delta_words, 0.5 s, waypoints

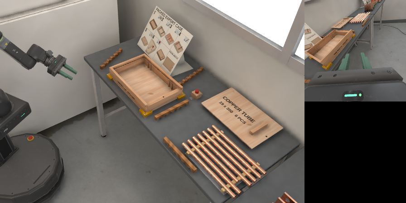R -405 1049 1248, 86 43 -29, -39 17 -91, 34. Base. Camera 1225, 2 70 71, 100 -3 0

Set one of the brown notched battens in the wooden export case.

R right 74 down 41 away 156 tipnear 9 ccw 30 tipleft 13
